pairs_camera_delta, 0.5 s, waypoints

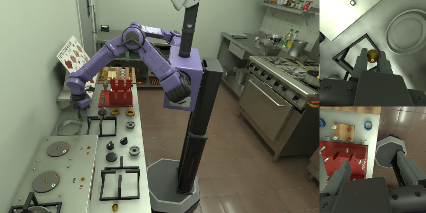R -188 -353 1456, -9 83 55, 90 -16 40, 94. L -404 58 1029, -9 83 55, -79 -39 47, 23. Base. Camera 771, 9 -83 -55

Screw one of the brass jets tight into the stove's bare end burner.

R: position x=+0 y=+0 z=+0 | L: position x=-30 y=+43 z=-70 rotation rx=+3.3 ry=-29.4 rz=-19.6 grip=-22 | base forward=+0 left=+0 turn_left=+0.0
